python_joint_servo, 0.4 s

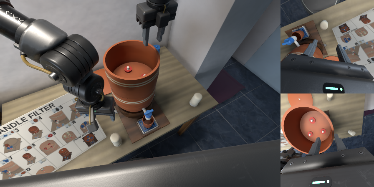R joints 127 14 -113 99 -69 29 -25, 527 -106 419, 8 3 -100, 34 -94 0, 45. L joints 110 8 -115 137 -61 -2 23, 336 104 238, 0 0 -100, 20 98 1, 64. Torso joints 735. Base. Head -7 57. Camera 118 -9 717, 54 -7 -84, -13 -99 0
right.servo_j([2.215, 0.239, -1.969, 1.727, -1.202, 0.501, -0.436])
right.gripper.move(0.045)
left.servo_j([1.920, 0.135, -2.004, 2.394, -1.066, -0.027, 0.406])
left.gripper.move(0.064)
torso.move(0.735)
base.move(0.000, 0.000, 0.000)
head.move(-0.131, 1.000)

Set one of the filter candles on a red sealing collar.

right.servo_j([2.228, 0.517, -2.028, 1.976, -1.226, 0.433, -0.502])
left.servo_j([1.683, -0.004, -2.135, 2.335, -1.066, -0.292, 0.727])
